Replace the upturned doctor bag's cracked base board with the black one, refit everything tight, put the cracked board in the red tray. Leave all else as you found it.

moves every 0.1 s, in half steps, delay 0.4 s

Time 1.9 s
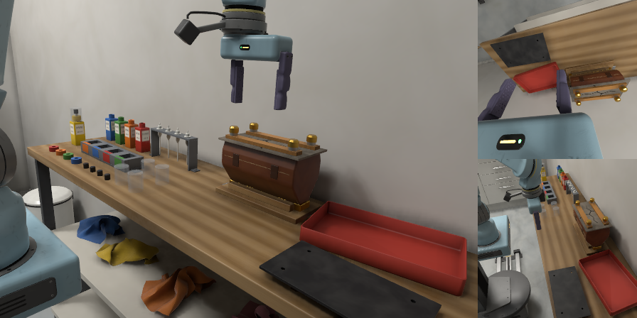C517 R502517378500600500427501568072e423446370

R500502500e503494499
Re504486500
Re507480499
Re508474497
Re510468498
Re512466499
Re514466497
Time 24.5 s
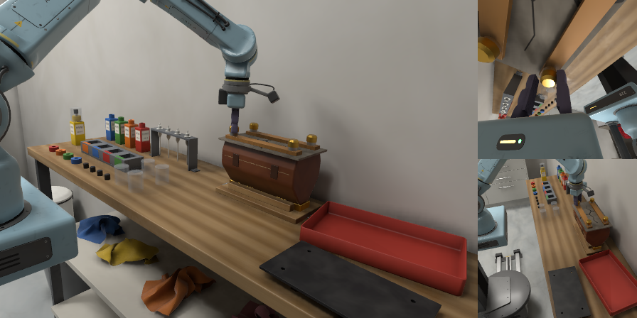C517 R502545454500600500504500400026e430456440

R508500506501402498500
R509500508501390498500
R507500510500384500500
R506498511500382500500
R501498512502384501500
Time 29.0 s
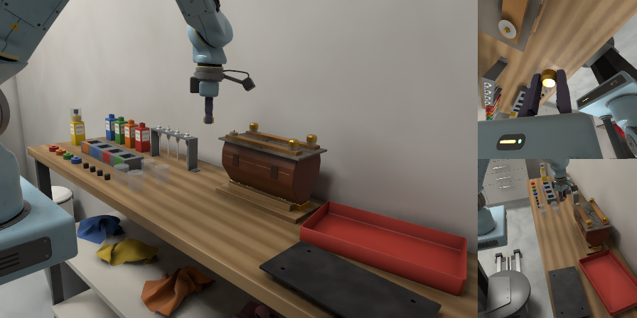C517 R484540443501600500498500400024e455444383

R497606501501546498500
R497602503501544498500
R497582503501534498500
R499562502500526500500
R500536500500514500500
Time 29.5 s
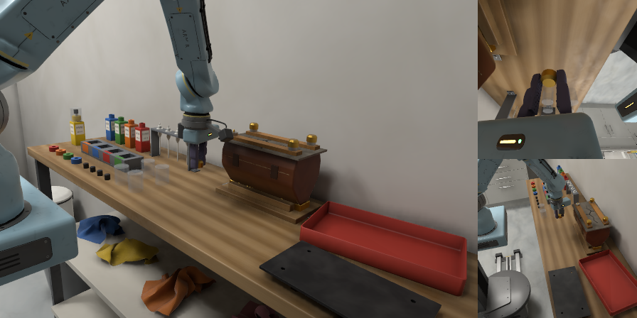C517 R479568441500600499452499412024e461451392

R500522500
R500514500
R500514500
hold
hold
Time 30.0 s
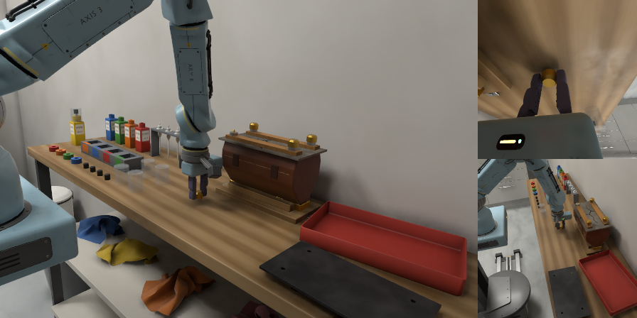C517 R479586441500600500433499426024e467462406

hold
R500500500
hold
R500502500
R500504500
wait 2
R500502500500500500510
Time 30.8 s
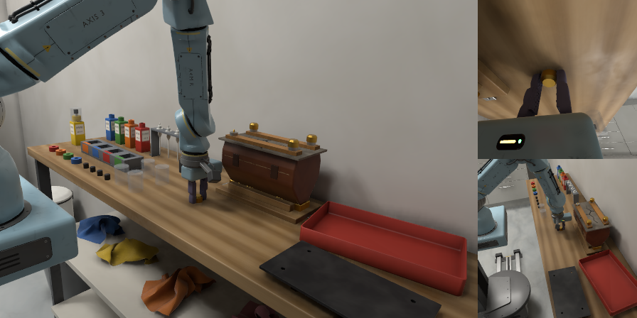C517 R479588441500600500433500426024e468463408

R500502500500500500508
hold
hold
R501492498
R497474497
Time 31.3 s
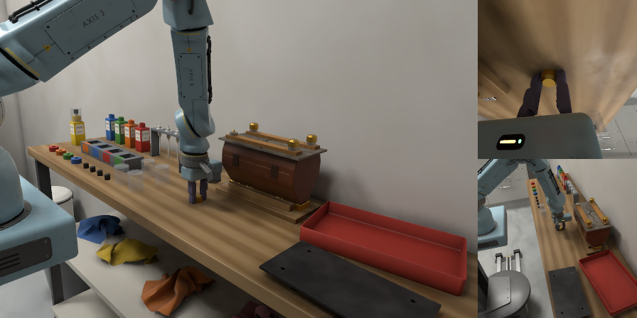C517 R478589441500600500433500426027e468464408

R495450498500512500500
R495426502500532500500
R496410505500546500500
R496402505500554500500
R495398507500558500500
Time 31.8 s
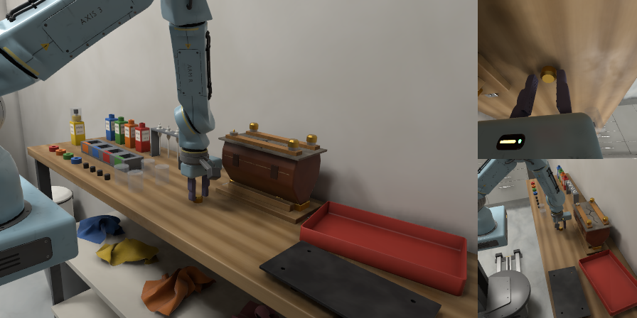C517 R478585441500600500432500427032e467462406

R495398507500556500500
R501398512499558502500
R510400517499564502500
R528414530500568500500
R552434545500570500500
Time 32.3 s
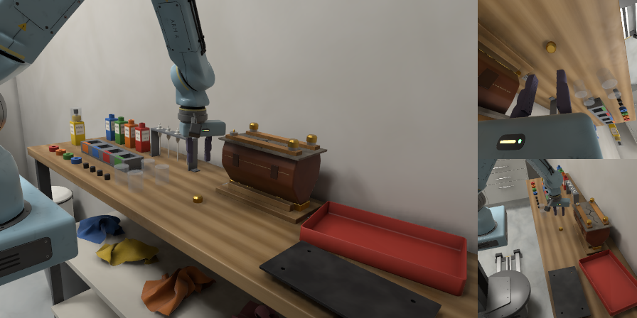C517 R477562442501600500408501461032e454446397

R572460555499570502500
R579488559499566502500
R569516552500558500500e548544545
R548540536501550498500
R528552516500536500500
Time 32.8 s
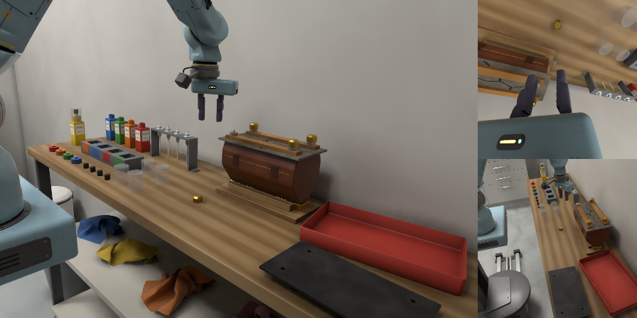C517 R483537449501600500402501521032e442438396

R514550504500516500500
R506536496
R502516496
hold
R500500500
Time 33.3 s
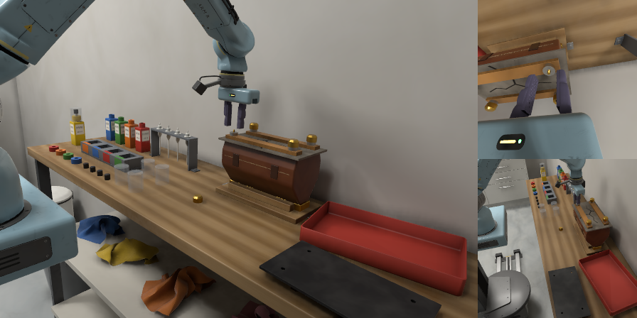C517 R499544460500600500426500567032e453448407

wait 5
R500500500500500500468
hold
hold
hold
hold
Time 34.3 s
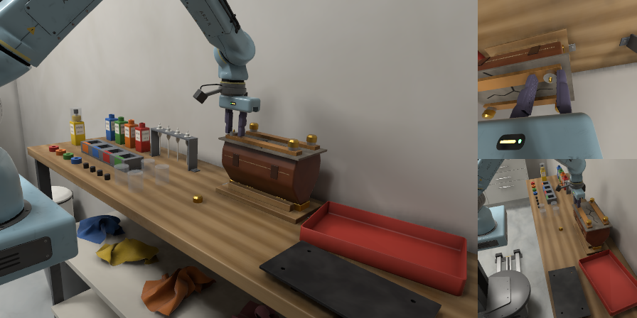C517 R499547459500600500426500567032e455450408

hold
R500486500
R500464500
R494448493500512500500
R486448481500532500500
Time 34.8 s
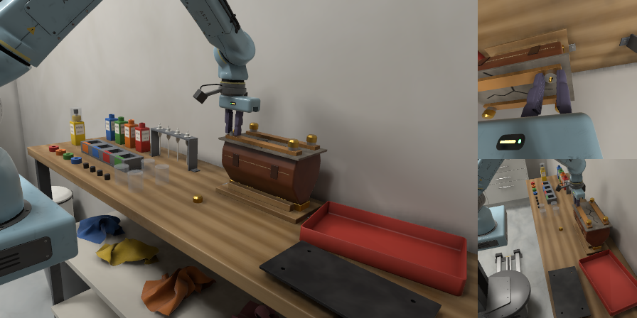C517 R499547459500600500426500567019e455450408

R473462462500548500500
R456484437500560500500
R451518428500568500500
R458550436499576502500
R472578455499578502500
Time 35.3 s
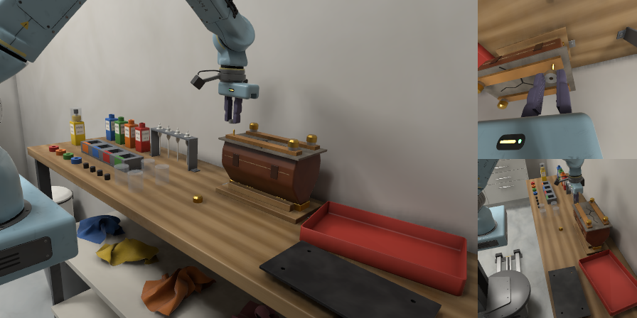C517 R498538457500600500434500575019e450445405

R487598475498572499500
R500604491498566499500
R505608498499564502500
R505606498500560500500
R505608498500558500500
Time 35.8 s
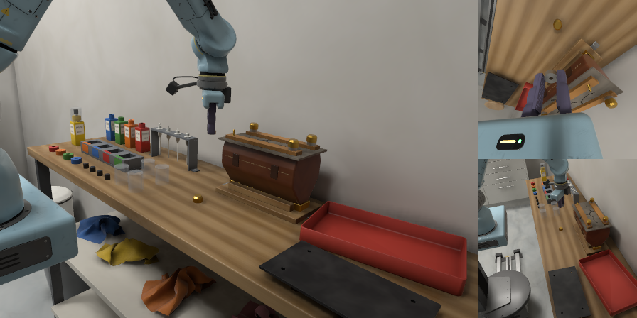C517 R487546441500600500494500600019e441439402

R504590500500550500500
R503570499500540500500
R501548498501526498500
R500528500
R500516500500502500500
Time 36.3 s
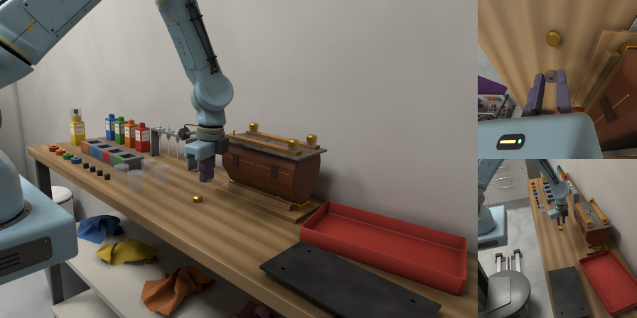C517 R488575440500600499551501586019e452453417

R500514500
R500512500
hold
hold
R500504500500500500514
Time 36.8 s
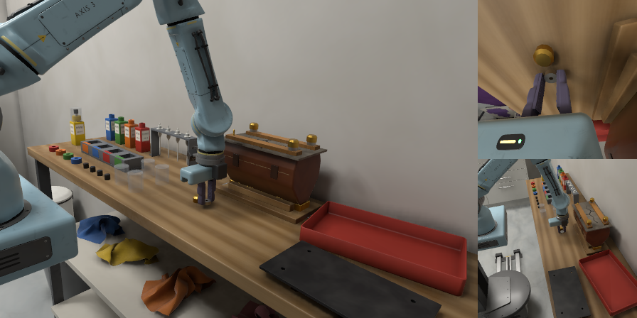C517 R488587440501600500567500574019e457462423

hold
hold
hold
R502490501
R503472503
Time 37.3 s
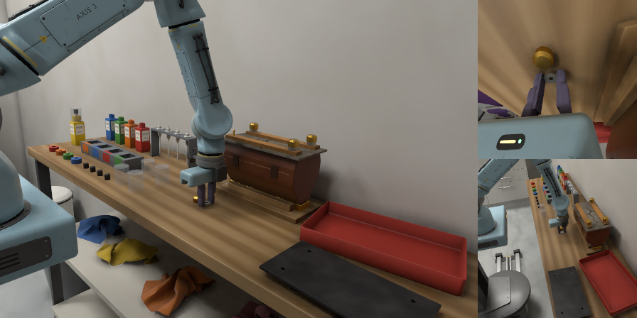C517 R488588440500600500567500574021e458463423

R503444503e477464477
R501418503500502500500
R500402500
R499392502500502500500
R502390501500504500500
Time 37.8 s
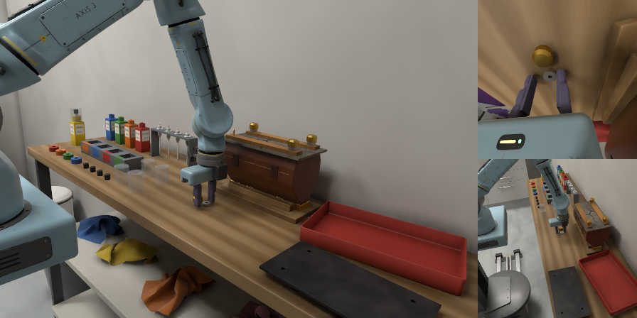C517 R489586440500600500568500574034e457461423

R501392498
R508396508500502500500
R518400523500504500500
R535420544499504502500
R553448564499504502500
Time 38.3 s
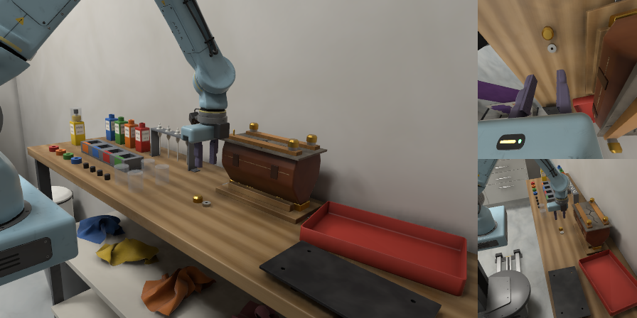C517 R489559440501600500569500572034e443445413

R566476579500504500500
R572494586500504500500
R572502584
R572506586503502499500
R561516575503504499500
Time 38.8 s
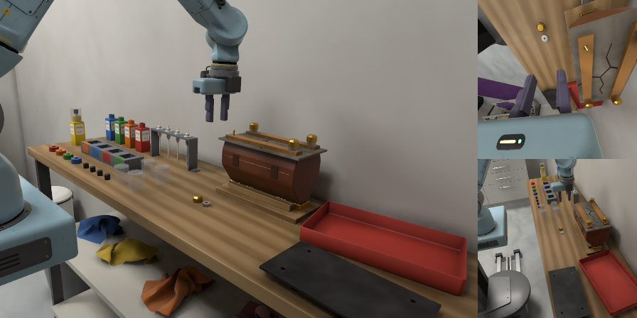C517 R494537447500600500571500570034e438441411

R543534552
R525546528500502500500
R507548510
R498536499
hold
